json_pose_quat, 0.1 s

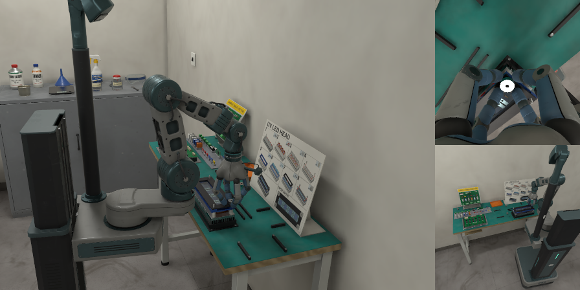R 419 36 99, 0 0 -100, -100 -9 0, 30, tips 0 -24 157, 25 0 157, 0 25 157, -24 0 157. Base. Camera 92 -1200 792, 20 91 -36, 98 -20 3
{"arm": {"position": [0.419, 0.036, 0.099], "rotation": [0.001, -0.739, 0.673, -0.002], "gripper": 0.030, "thumb": [0.000, -0.024, 0.157], "index": [0.025, 0.000, 0.157], "middle": [0.000, 0.025, 0.157], "ring": [-0.024, 0.000, 0.157]}, "base": [0.000, 0.000, 0.000]}

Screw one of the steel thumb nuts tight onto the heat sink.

{"arm": {"position": [0.419, 0.035, 0.099], "rotation": [0.001, -0.739, 0.674, -0.002], "gripper": 0.028, "thumb": [0.000, -0.022, 0.157], "index": [0.022, 0.000, 0.157], "middle": [0.000, 0.023, 0.157], "ring": [-0.022, 0.000, 0.157]}}
